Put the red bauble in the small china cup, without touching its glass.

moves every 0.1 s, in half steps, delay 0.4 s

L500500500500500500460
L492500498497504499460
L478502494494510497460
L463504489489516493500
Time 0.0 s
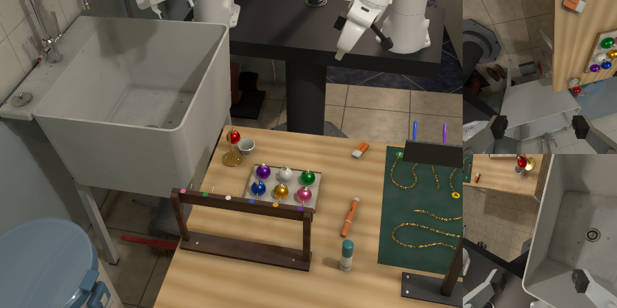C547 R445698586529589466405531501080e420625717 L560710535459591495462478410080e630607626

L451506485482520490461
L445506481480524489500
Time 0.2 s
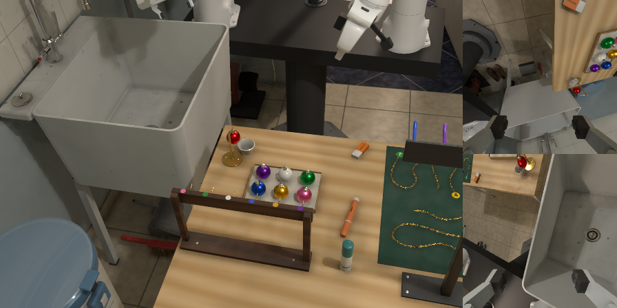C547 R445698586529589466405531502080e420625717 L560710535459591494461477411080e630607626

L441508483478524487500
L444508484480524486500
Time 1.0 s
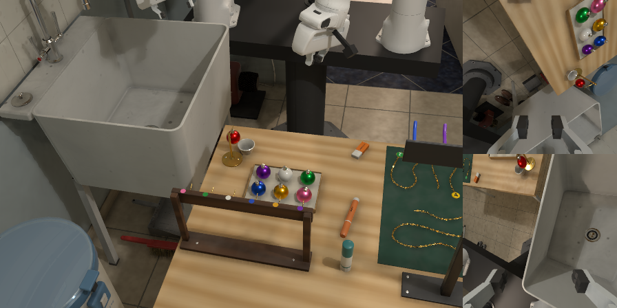C547 R445698586529589466405531502080e420625717 L539713528473595482431468435028e619609615

L444512484485524483500
L443512482485524483500
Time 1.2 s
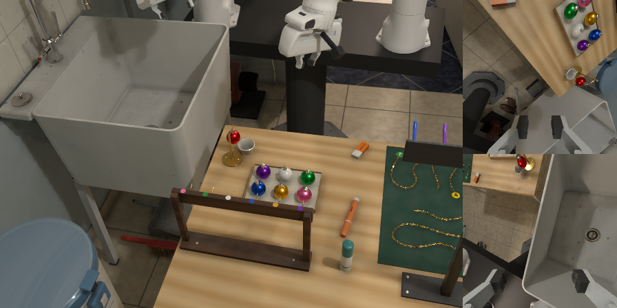C547 R445698586529589466405531502080e420625717 L533714526477595478423469445028e615610611

L443514482485526483500
L439516483489530486500
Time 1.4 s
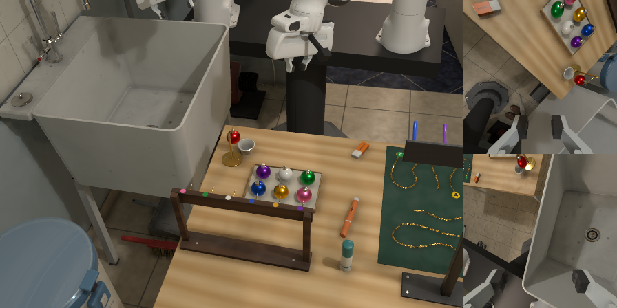C547 R445698586529589466405531502080e420625717 L526715524482595473416471455028e612612607

L436518482493530488500
L435520480496532489500
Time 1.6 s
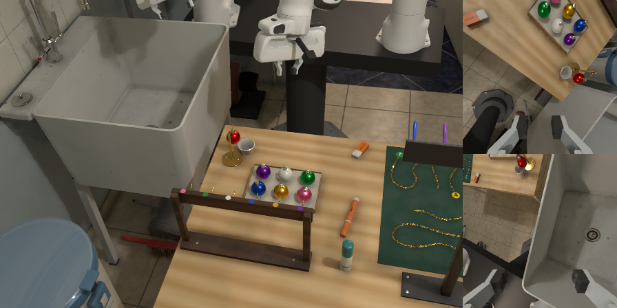C547 R445698586529589466405531502080e420625717 L520717522486594470410475464028e608614604

L435522480496532489500
L437522479494532490500
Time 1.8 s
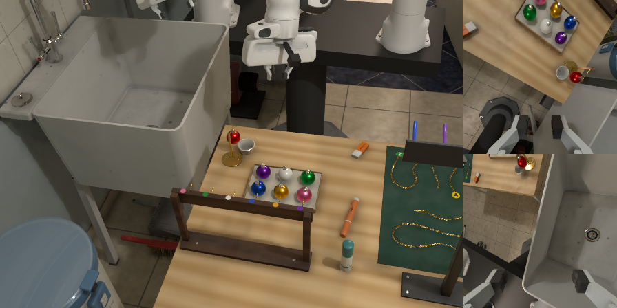C547 R445698586529589466405531502080e420625717 L512719520489594466404481479028e601619598

L437526479494532490500
L439528480497532490500
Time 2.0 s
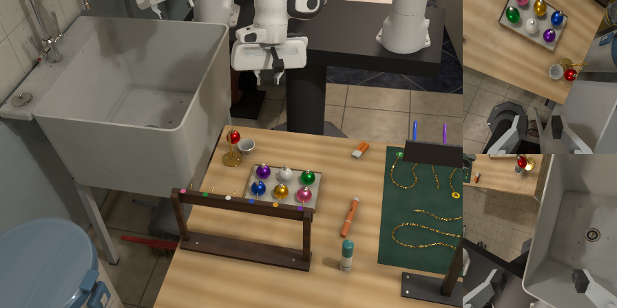C547 R445698586529589466405531502080e420625717 L506721518490594466402485487028e598621597

L447530480498528492500
L458524480496522493500
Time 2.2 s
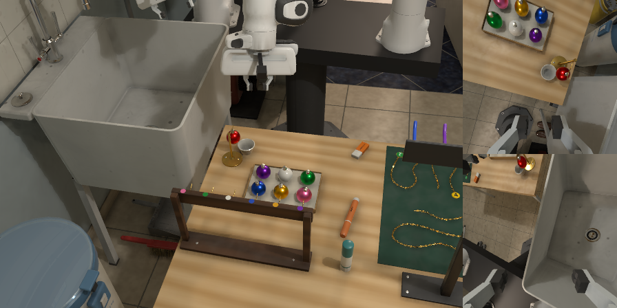C547 R445698586529589466405531502080e420625717 L497724515490593466400491504028e592628591

L471520487497518495500
L484512493499510498500
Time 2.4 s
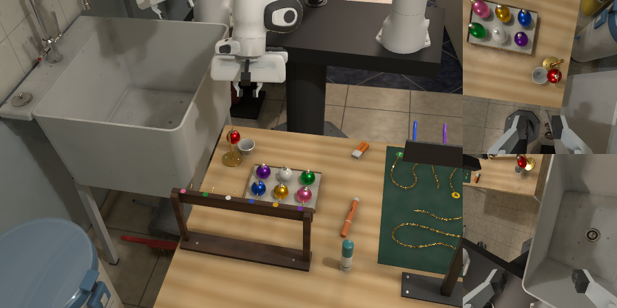C547 R445698586529589466405531502080e420625717 L490727513490594466401496516028e587634587

hold
hold
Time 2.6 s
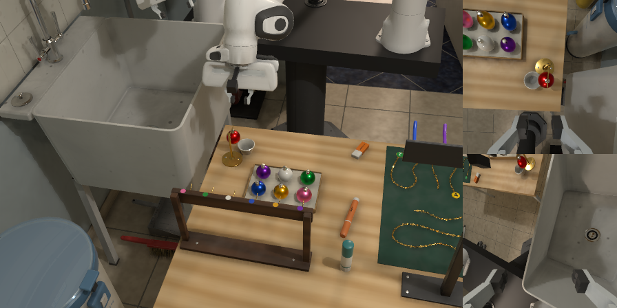C547 R445698586529589466405531502080e420625717 L487729511490594466403498523028e585636586

hold
L499504498
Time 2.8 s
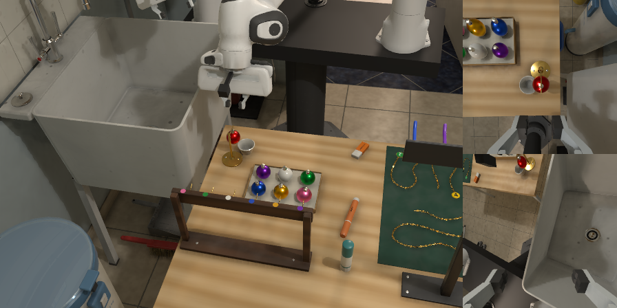C547 R445698585529589466405531502080e420625717 L484732510490594466404501530028e583641584

L496514489
L492528479498498501500
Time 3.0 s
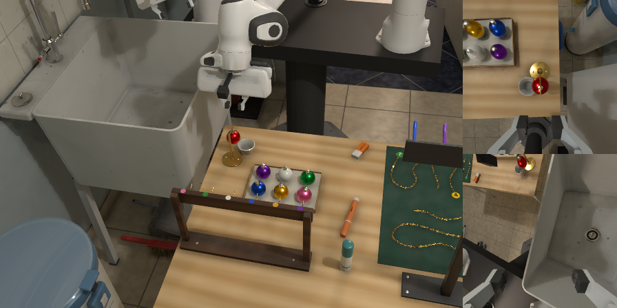C547 R445698586529589466405531502080e420625717 L484731509490594466404500530028e583641584

L492540475498494501500
L490544476
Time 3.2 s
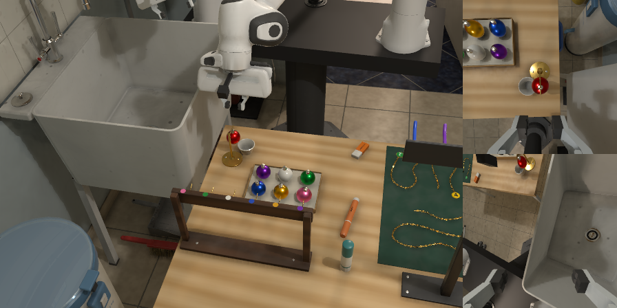C547 R445698586529589466405531502080e420625717 L484731509490593466404500529028e583641584

L492540479500498500500
L497532483
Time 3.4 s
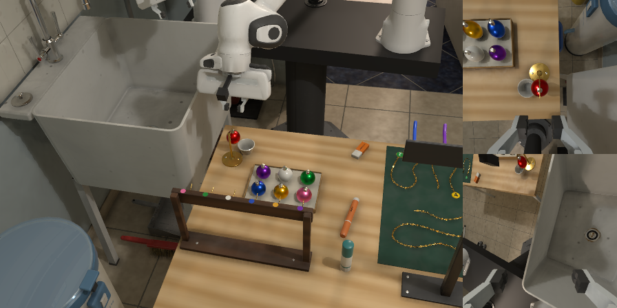C547 R445698585529589466405531502080e420625717 L483735507490593466404500529028e581644582

L497520490
L497514495
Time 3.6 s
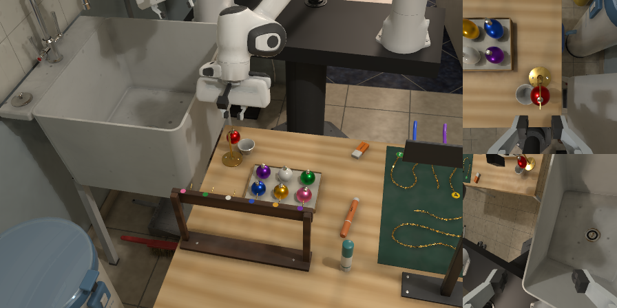C547 R445698586529589466405531502080e420625717 L482739504490593465404500527028e579649580

L499510498
hold
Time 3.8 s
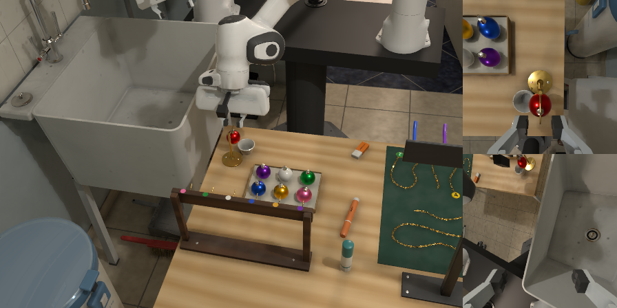C547 R445698586529589466405531502080e420625717 L482743502491593466404500526028e578652579

hold
hold
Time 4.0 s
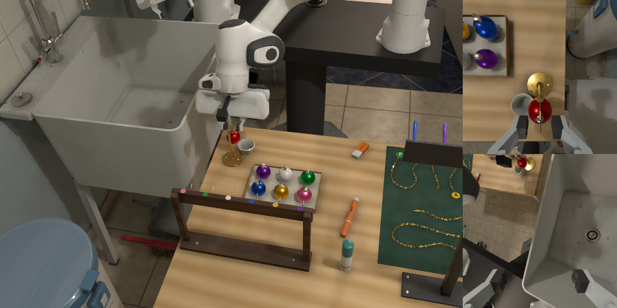C547 R445698586529589466405531502080e420625717 L481745502491593466404500526028e577654579

L500500500500500500472
hold
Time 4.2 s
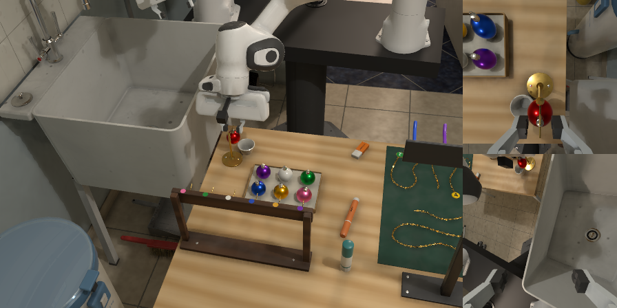C547 R445698586529589466405531502080e420625717 L481745501490593465404500526028e577654579

hold
hold
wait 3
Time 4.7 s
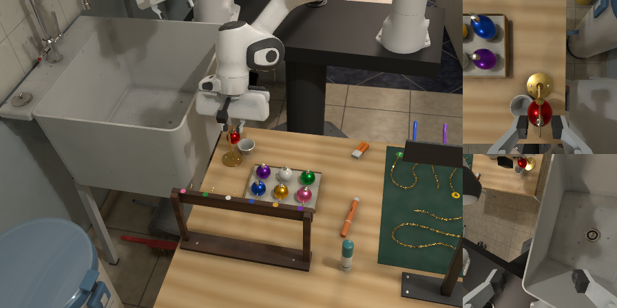C547 R445698586529589466405531502080e420625717 L481745501490593465404500527028e577654579

hold
hold
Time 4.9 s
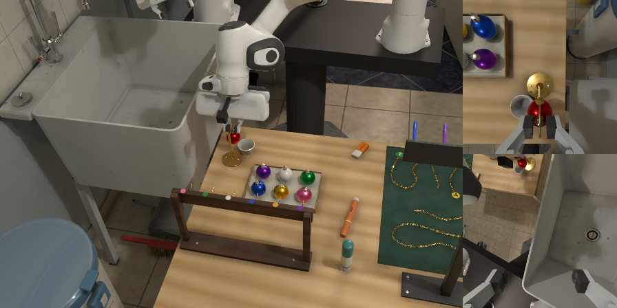C547 R445698586529589466405531502080e420625717 L481745501490593465404500527009e577654579

L501498502
L500498504
L502498508
L503498510
L504496511
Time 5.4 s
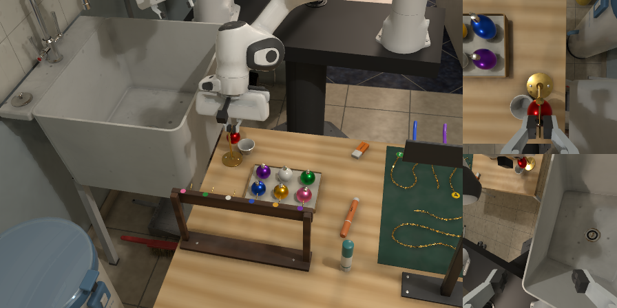C547 R445698586529589466405531502080e420625717 L481745501490593465404500526008e577654579

L503494512
L504494514
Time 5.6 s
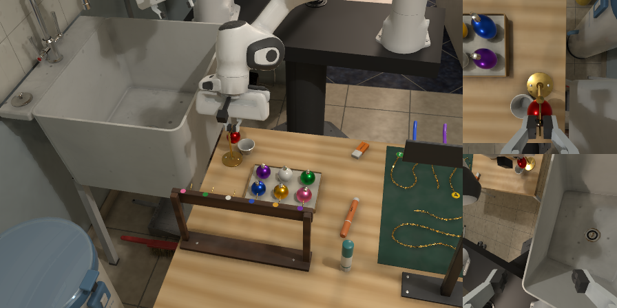C547 R445698586529589466405531502080e420625717 L481745502490593465404500527008e577653579

L505494516
L505494520
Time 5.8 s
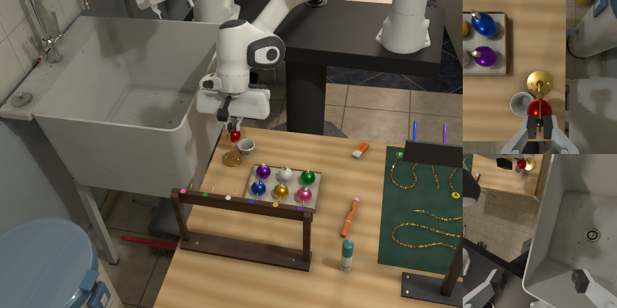C547 R445698586529589466405531502080e420625717 L482745503490593465404500527008e578652579

L506490522500502500500
L511490519502512499500
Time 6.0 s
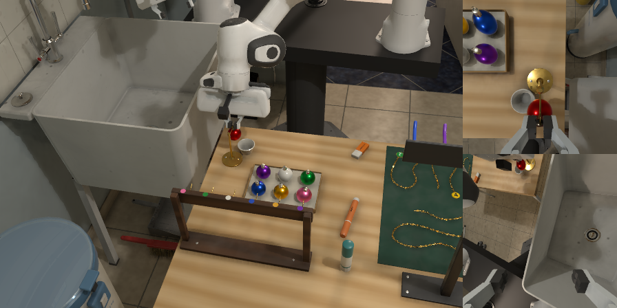C547 R445698586529589466405532502080e420625717 L482744505490593465404500526008e578650580

L516494511503526498500
L514496501505532497500
